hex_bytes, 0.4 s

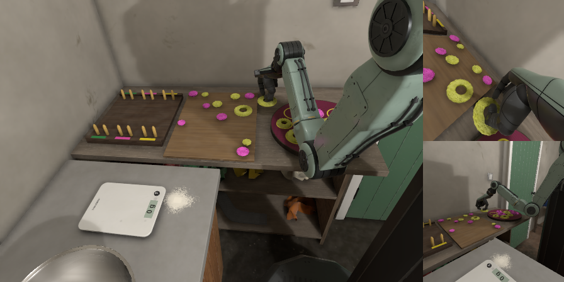R 168 575 906, -1 100 1, -18 -2 98, 7, tips 23 37 129, 24 72 131, 8 54 76, -13 51 68. Base. Camera 642, -5 66 75, 100 8 0

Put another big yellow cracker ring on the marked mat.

43661786780A8098F9FFF800800800800800800800800800800800800800800800
